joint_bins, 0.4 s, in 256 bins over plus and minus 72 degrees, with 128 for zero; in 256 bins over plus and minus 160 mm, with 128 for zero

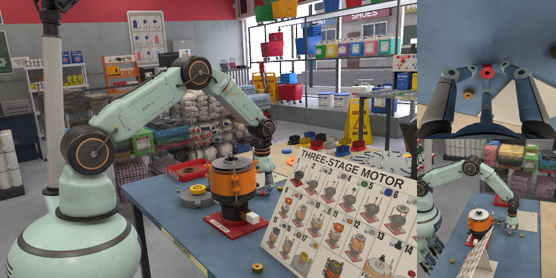R joints -1 49 78 0 45 -86, 579 11 817, 0 0 -100, 5 100 0, 21, tips 0 -17 146, 17 10 146, -16 10 146. Torso joints 273. Base. Camera -186 -898 1327, 50 83 -24, 85 -53 -8

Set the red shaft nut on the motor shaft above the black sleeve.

128 125 129 128 130 127 12 128 128 128 128 128 128 128 128 128 128 128 128 128
